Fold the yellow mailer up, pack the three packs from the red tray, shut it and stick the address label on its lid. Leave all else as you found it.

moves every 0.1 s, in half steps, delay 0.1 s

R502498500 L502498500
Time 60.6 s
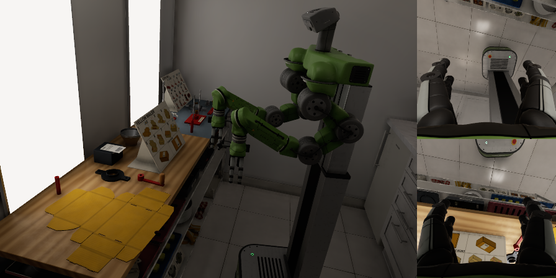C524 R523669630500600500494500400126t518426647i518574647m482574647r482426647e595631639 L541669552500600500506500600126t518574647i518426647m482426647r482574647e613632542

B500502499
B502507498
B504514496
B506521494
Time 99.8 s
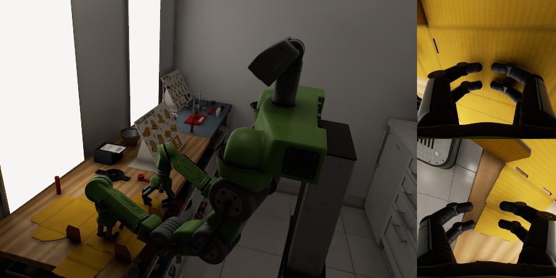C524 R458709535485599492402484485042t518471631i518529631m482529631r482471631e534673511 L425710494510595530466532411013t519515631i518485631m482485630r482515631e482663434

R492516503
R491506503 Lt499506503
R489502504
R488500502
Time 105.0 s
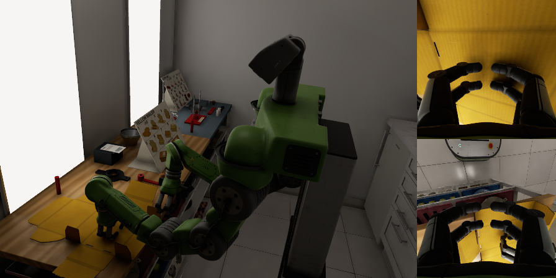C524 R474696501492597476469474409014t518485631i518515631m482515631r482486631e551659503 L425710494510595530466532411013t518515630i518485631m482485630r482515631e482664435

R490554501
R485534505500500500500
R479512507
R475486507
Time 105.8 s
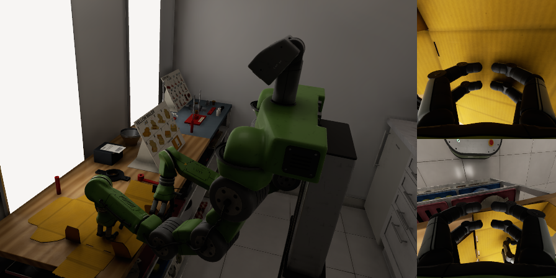C524 R467700503493596474469474409014t518485631i518515631m482515631r482485631e544660504 L424710494510595530466532412013t519515631i518485631m482485630r482515631e482663435

R441466518497500486500
R435478520497500486500
R433490521495498487500
R433502521496498489500
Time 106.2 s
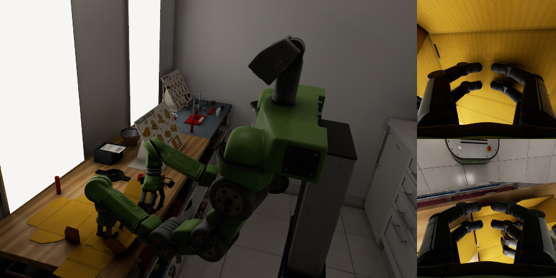C524 R456694506502596472466474410014t518485631i518515631m482515631r482486630e527652508 L424710494510595530466532412013t519515631i518485631m482485630r482515631e482663435

R441510518497500491500r500498502
R462510513
R491502503500500500500r500497503
R532484489503500509500 Lt499507503
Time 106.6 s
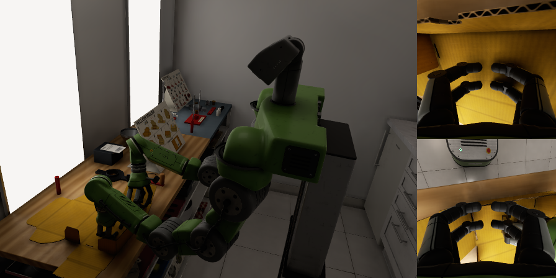C524 R445694510509595470464475410014t518485631i518515631m482515631r482487629e513647512 L424710494510595530466532411013t519514631i518485631m482485630r482515631e482663434

R555468481506500519500 Lr500502502
R518468496508500525500r500497502
R460476518510500524500r500499500
R422482533512500521500r500501499
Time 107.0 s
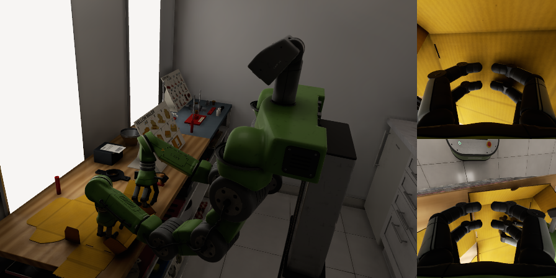C524 R451689508498597474467475409014t518485631i518515631m482515631r482484632e523650509 L425710494510595530466531411014t518515631i518485631m482485630r482515631e482663434

R417484535513500521500 Lr500501501
R418484532514500523500r500501499
R418484532515500525500 Lt500506504
R415494531513502525500
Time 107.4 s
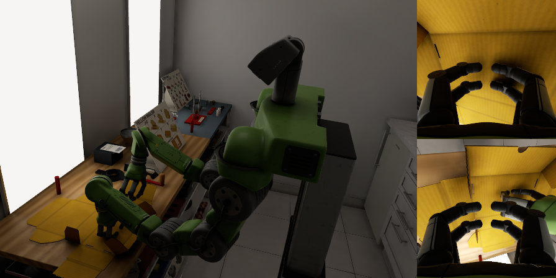C524 R432686516482597483471479407014t518485631i518515631m482515631r482485631e512651511 L425710494510595530467532411014t518515630i518485631m482485630r482515631e483663434

R410504527512502523500
R407510525512502523500 Lt501506503
R407510523512502523500
R407510523512502523500 Lr500502501
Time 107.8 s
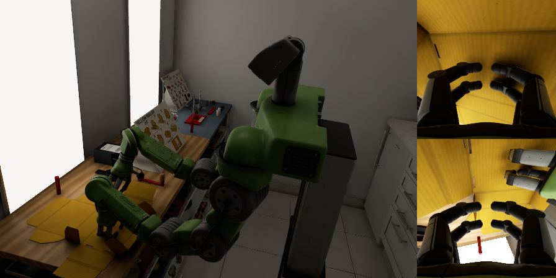C524 R413686522468594491473482405014t518485631i518515631m482515631r482485631e504651513 L425710494510595530466531411014t518515631i518485631m482485630r482514631e482663434

R410512522512502523500
R429524520509502520500 Lt501506504
R448540516505502515500
R456546515504502511500
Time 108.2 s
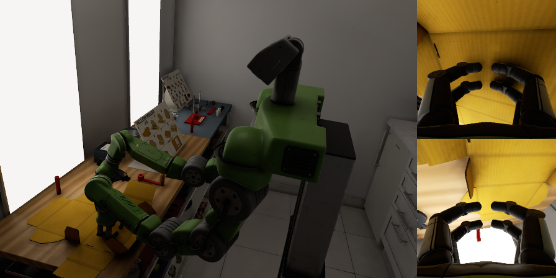C524 R396690527456590498475485404014t518485631i518515631m482515631r482485631e497650514 L424710494510595530466531411013t519515630i518485631m482485630r482514631e482663434

R462548513506500511500 Lt500505503
R481548506
R501548497 Lr500503501
R514534493
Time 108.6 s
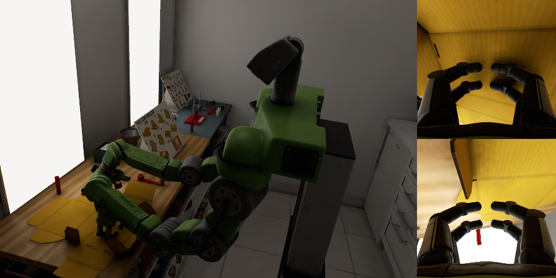C524 R390700529452588500475487404014t518485631i518515631m482515631r482485631e496652514 L424710494510595530466532411013t519514630i518485631m482485630r482514631e482663434

R520514491
R525488492
R526472491
R533466486 Lt499505503
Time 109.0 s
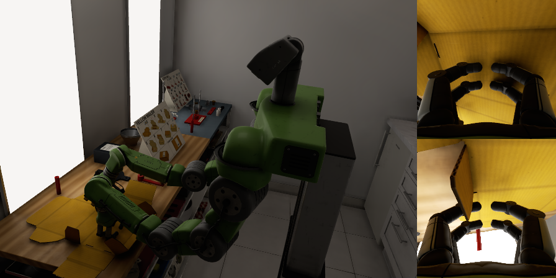C524 R394700528451587500475487404014t518484631i518515631m482515631r482485631e500655513 L424710494510595530466532411013t519515630i518485631m482485630r482514630e482663434

R541466484t500501499 Lr500504502
R550466481501502502500
R556474479502502506500t500502498
R560486477503502509500
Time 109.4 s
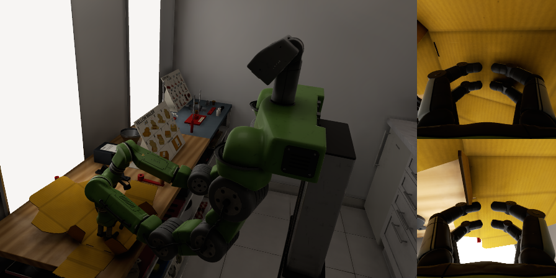C524 R401694525450586501476487404015t518484632i518515631m482515631r482485631e506658511 L425710494511595530466532411013t518514630i518485631m482485630r482514630e483663434

R559496476504500511500 Lr500505502
R557506476505500509500
R552514480504502507500e568524483 L505522496t500505504e504512492
R547522482502502506500e539512491 L502504495e502502493
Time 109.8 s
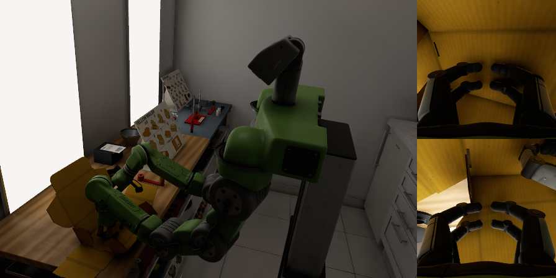C524 R414691521442582504476488404013t518486629i518515631m482515631r482485631e523666507 L425710494510595530466532411013t518515630i518485631m482485630r482514630e482663434

R543526483501500504500t501499501 L502480493
R528522488 L497442486r500504502
R514514493 L493406475503500501500t500500499r500499500
R505508496498502501500t500497503 L488404451491496503500t500497497r500497499
